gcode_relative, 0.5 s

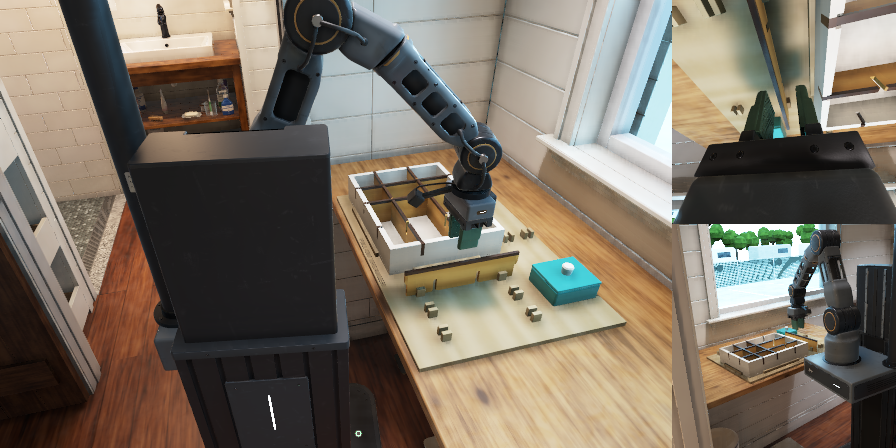R 39 -370 127, 1 0 -100, 98 18 1, 30. Base. Camera -661 -101 645, 83 -3 -56, -5 -100 -3

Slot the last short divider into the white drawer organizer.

G91 G1 X-8.8 Y-1.9 Z-10.2
